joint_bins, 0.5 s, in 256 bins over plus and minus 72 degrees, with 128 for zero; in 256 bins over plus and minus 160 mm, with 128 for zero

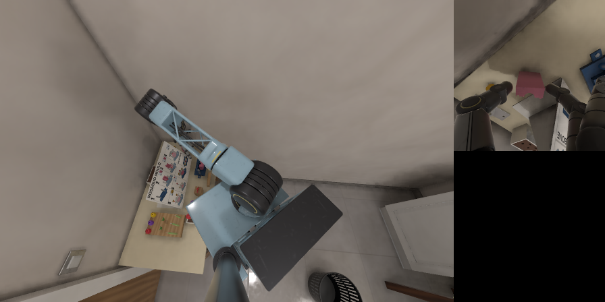R joints -18 80 -21 80 54 34 133, 762 72 72, -4 11 -99, -98 -19 2, 66, tips 0 -46 176, 30 125 157, 0 44 178, -30 124 157. Torso joints 847. Base. Camera -5 165 1181, 41 -29 -86, -58 -82 0

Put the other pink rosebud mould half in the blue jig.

128 128 128 128 128 128 128 63 128 133 128 128 128 128 128 120 128 128 128 128 128 128 128 128
